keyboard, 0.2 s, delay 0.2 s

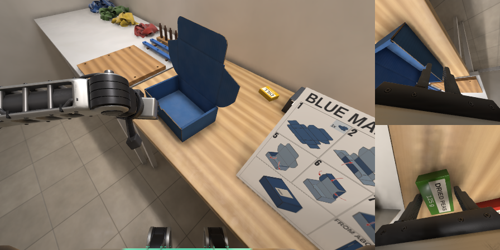R 528 456 165, 19 98 -9, 43 0 90, 75. L -130 352 315, 2 85 53, -100 0 4, 28. Base. Head 0 52. Camera 475, 0 79 62, 100 0 0

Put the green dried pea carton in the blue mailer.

R> x6
